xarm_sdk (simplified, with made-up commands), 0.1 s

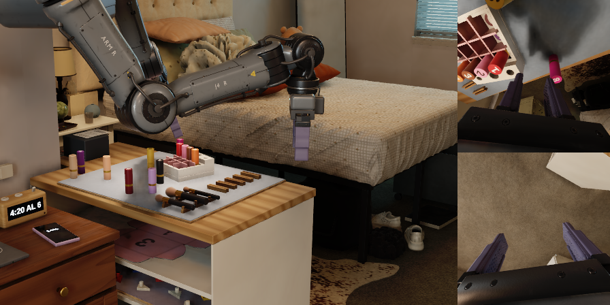R 500 6 1078, 0 0 -100, 0 100 0, 94. L 134 778 919, 33 7 -94, -22 98 -1, 37. Base. Camera 423 -1424 1460, -5 96 -27, 100 5 0
right.set_servo_cartesian([500.4, 6.4, 1077.7, 180.0, 0.0, -180.0])
right.set_gripper_position(850)
left.set_servo_cartesian([134.4, 778.1, 919.4, -179.4, 19.9, -167.0])
left.set_gripper_position(331)
base.move(0.0, 0.0, 0.0)

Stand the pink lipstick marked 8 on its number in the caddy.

right.set_servo_cartesian([500.5, 6.7, 1078.0, 180.0, 0.0, -180.0])
left.set_servo_cartesian([129.8, 810.6, 916.4, -180.2, 19.9, -158.3])
base.move(-0.1, 0.0, 0.0)
